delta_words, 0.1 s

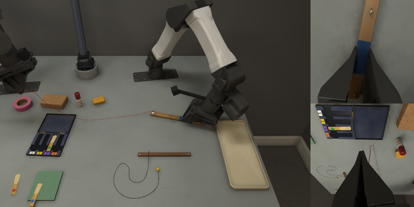R -417 485 573, 30 95 -4, -15 8 99, 0. L 107 642 608, -34 93 10, 25 -1 97, 17. Camera 656, 0 68 73, 100 0 0

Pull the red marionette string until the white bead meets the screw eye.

R right 27 down 24 away 4 tipaway 1 close 1 L away 1 tipaway 0 open 17
